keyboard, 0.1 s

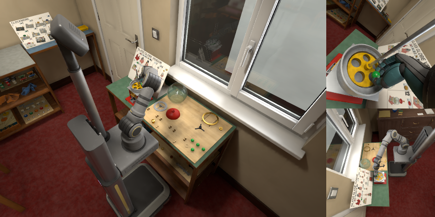R -162 947 1142, 0 100 0, -40 0 92, 16, tips 12 23 104, 20 52 106, 5 51 105. Base. Camera 1920, 0 74 68, 100 0 0

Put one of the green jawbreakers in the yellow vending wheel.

> f2 x15
